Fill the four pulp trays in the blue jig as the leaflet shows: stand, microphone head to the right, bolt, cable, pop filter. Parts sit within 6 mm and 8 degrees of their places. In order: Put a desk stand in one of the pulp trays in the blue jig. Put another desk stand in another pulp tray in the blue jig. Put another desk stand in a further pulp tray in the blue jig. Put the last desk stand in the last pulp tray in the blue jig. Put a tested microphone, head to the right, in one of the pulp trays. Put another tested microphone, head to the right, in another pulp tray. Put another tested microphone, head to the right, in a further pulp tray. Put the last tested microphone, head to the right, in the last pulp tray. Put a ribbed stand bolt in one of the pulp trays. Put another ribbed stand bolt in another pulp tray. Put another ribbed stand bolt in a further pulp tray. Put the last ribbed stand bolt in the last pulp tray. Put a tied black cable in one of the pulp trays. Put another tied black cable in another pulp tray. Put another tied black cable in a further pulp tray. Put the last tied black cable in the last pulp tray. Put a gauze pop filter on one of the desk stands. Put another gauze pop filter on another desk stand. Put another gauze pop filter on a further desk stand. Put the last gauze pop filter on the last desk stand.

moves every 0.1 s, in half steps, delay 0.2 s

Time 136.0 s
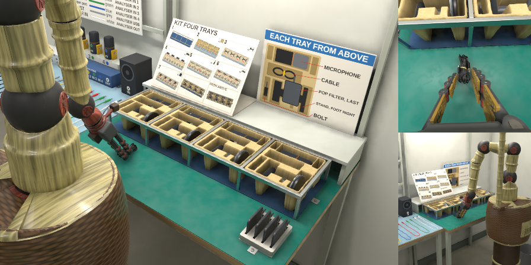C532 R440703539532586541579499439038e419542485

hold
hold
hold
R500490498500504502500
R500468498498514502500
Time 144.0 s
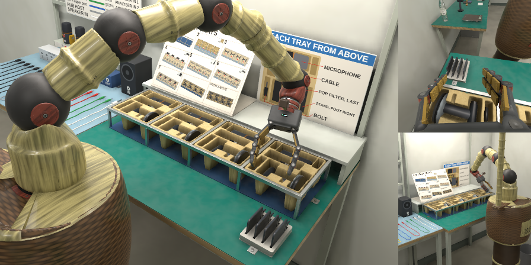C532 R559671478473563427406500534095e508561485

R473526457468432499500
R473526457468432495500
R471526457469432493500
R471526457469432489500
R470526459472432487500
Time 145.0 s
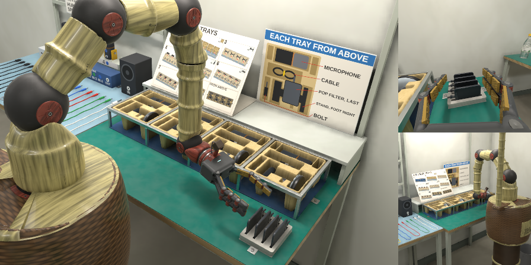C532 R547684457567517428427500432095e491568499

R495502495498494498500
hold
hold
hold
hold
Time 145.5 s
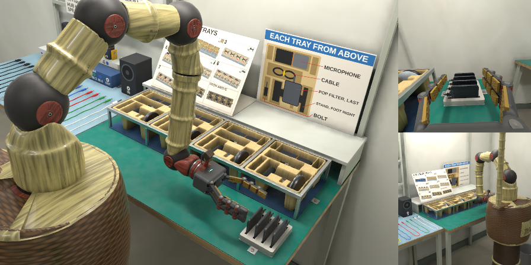C532 R545686455578510439439500421095e492574498

R496496499
hold
R496498497
R498498498
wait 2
R500512500
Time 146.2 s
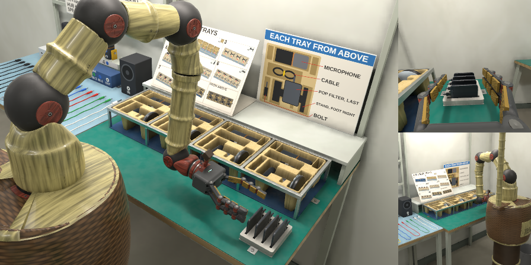C532 R545686455578511439438500421095e491574498

R502534502
R502550502
R500550500500500500481
R498534500
hold
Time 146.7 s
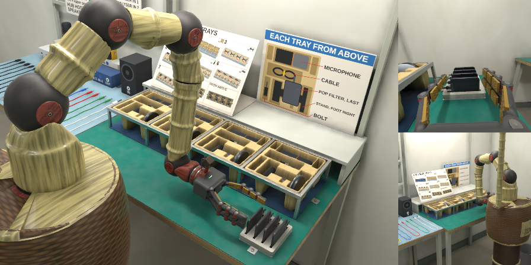C532 R546694456578510439438500421095e493581499

Re508506512
R498496498
R498498498
hold
hold
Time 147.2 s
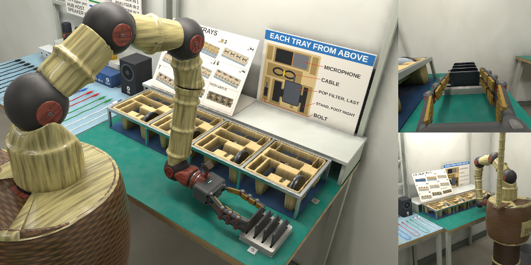C532 R545697456578510439438500421082e494585501

R498498498500500500492
R498482498
R498458498
R498428500504500503500
R497406504509500510500
R488396524515500519500
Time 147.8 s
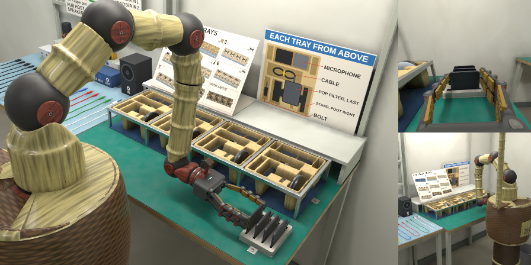C532 R545694456578511439439500421081e493582500

R475398551522500528500
R458424584527500535500
R447458609528500539500
R443484622530500539500
R442492626530498539500
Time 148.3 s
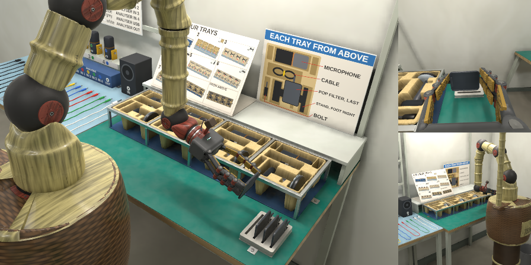C532 R539670467574538444439500420081e479544495

R443494624532498542500
R441494624532498542500
R441494624532498542500
R441494624532498542500
R441494624534498542500
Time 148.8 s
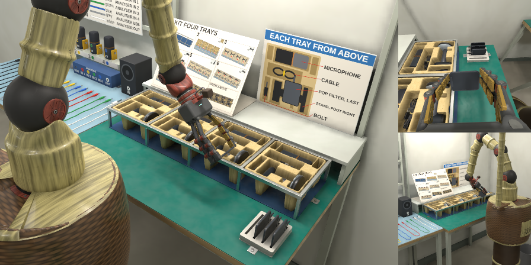C532 R526669495558569456440500420081e462524493

R442492626534498542500
R442492626532496542500
R443492624532496542500
R441496620532498542500
R444500616530498541500
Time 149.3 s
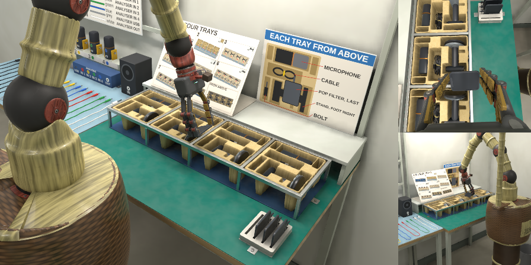C532 R509668530526594481441500419081e457517492

R459516586523498532500
R478532549515498519500
R491530517
R497514504
hold
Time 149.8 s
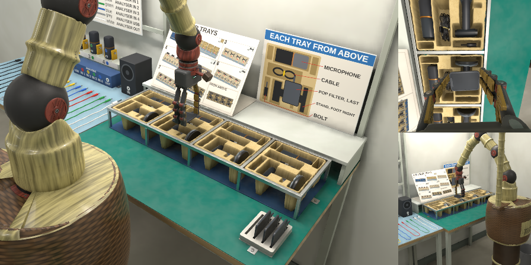C532 R499671551503600497442499419081e460520497

hold
hold
hold
hold
R503498496
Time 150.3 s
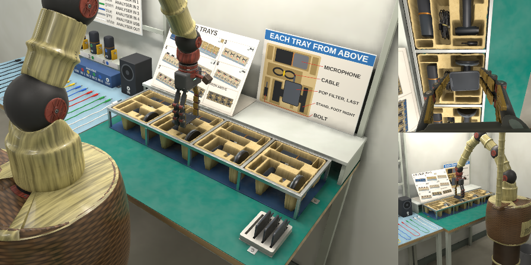C532 R499673552502600499442500419081e461521497

R503498496
hold
hold
R502516500
R502536500
R502544500
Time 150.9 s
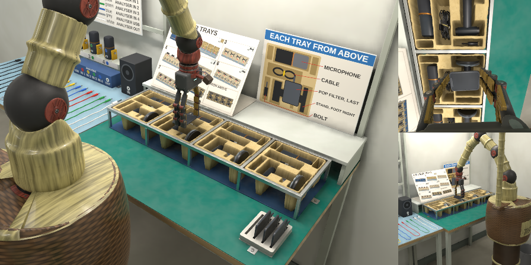C532 R499674552502600499442500419081e461521498

R502534500502500500513
R500516498
hold
R501500496500500498500
hold
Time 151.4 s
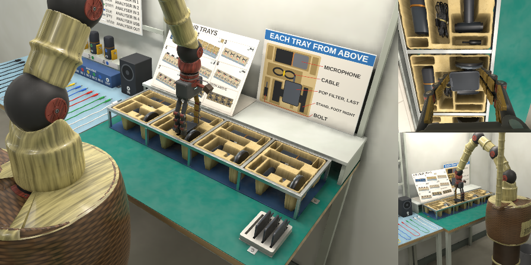C532 R499682552501600499442500418081e464527501

hold
R500492498
R501472494497500495500
R504450487493500491500
R522446453485502479500
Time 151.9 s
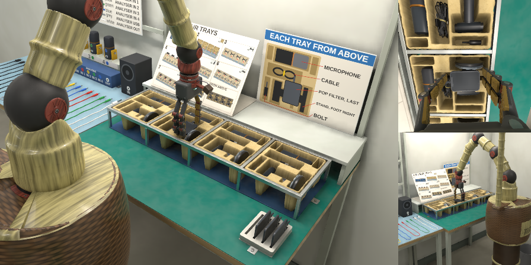C532 R499682552502600499442500418094e464527502

R541460412477502468500
R558484386472502461500
R563500377470502459500e503508505
R566510373468502458500e510520514
R564510373468502458500e517530519
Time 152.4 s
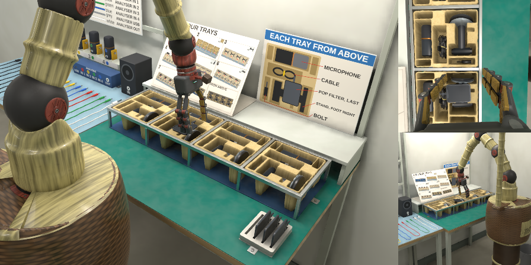C532 R505673540518598488442500419094e459520496

R564510373468502458500
R564508371469502456500
R563508369469504456500
R562508371468504458500
R564508373468502458500
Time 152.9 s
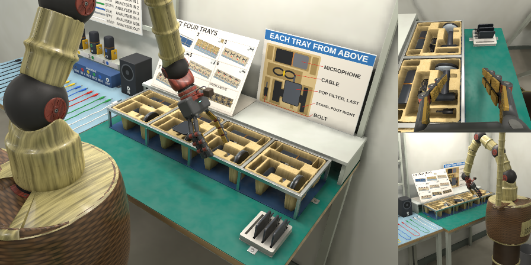C532 R523676506552577462441500420094e463526498

R562508372466502458500
R560508370466502458500
R560508372468502458500
R560512374470502459500
R554516385472502463500
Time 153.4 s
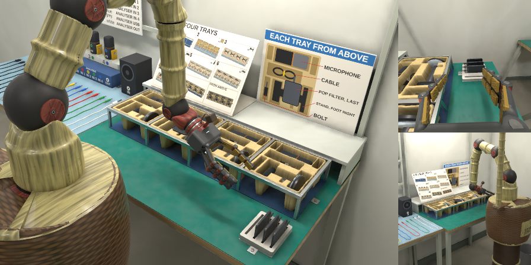C532 R539678475572542444439500421094e478545500

R534530418480500474500
R513540458488500486500
R500528486
hold
hold
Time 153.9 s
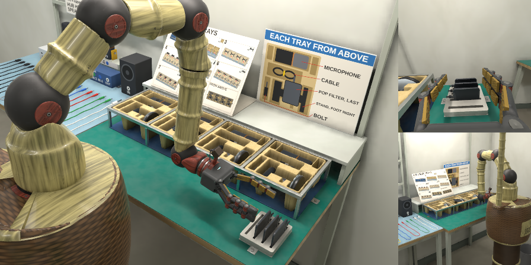C532 R551683452578513439438500421094e496571494

R496498497
hold
hold
hold
R496496499
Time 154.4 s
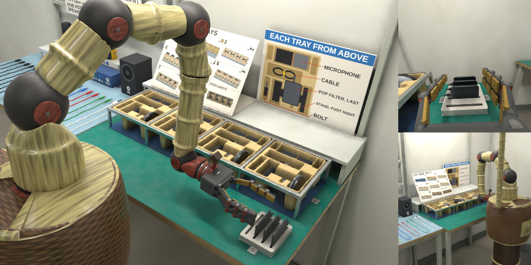C532 R551686452578511438438500421094e497574494

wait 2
R498498500
hold
R498510500
R500530500
R500548500500498498500
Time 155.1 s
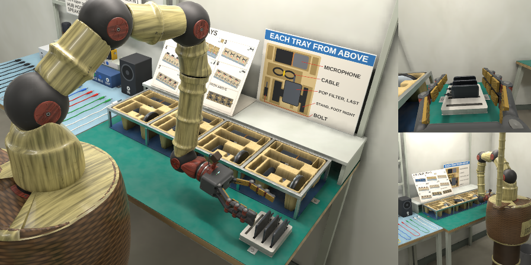C532 R550686452578511438438500421094e496574495

R500552500
R498538498500498500482
R498516498
hold
hold
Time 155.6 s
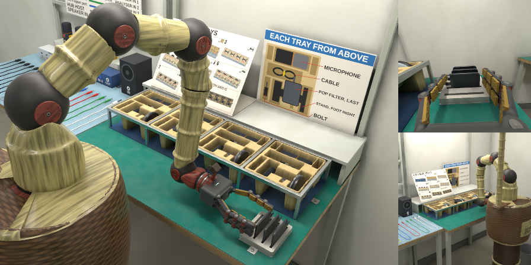C532 R551696452579510439439500421094e498585496

hold
hold
hold
R498498500500500500492
R498486500
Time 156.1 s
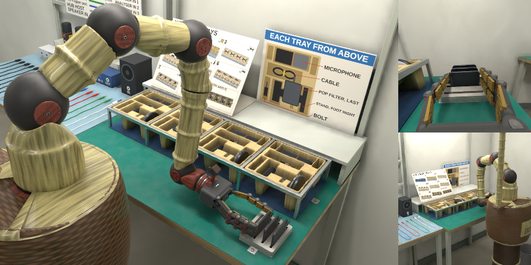C532 R551697452579510439439500421082e498585496

R498466500
R498438500502500502500
R498416500505500507500
R496404513511500516500
R494400536522502528500
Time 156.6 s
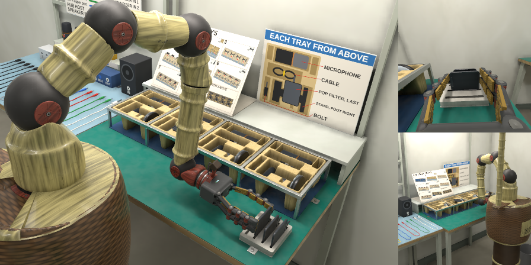C532 R551693452579511440439500421081e497579495

R489414565530502538500
R482442592537500547500
R479470612540498553500
R480486622541498558500
R481492625543498558500
